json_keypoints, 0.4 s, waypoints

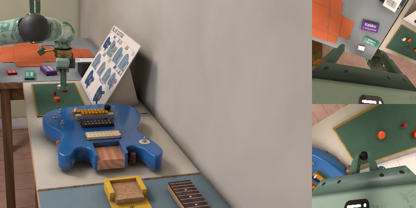R 466 -229 90, 0 0 -100, 34 94 0, 22. L 490 320 292, 0 0 -100, 0 -100 0, 110. Base. Camera -8 -1820 627, 46 82 -34, 88 -47 7
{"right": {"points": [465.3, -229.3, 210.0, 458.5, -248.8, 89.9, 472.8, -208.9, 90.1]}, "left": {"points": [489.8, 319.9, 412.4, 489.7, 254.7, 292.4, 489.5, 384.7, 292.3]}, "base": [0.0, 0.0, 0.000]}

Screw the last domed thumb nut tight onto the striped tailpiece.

{"right": {"points": [450.4, -395.5, 237.5, 443.0, -412.5, 117.5, 457.8, -379.2, 117.4]}, "left": {"points": [489.7, 319.7, 412.4, 489.7, 254.7, 292.4, 489.5, 384.7, 292.4]}, "base": [0.0, -0.1, 0.000]}
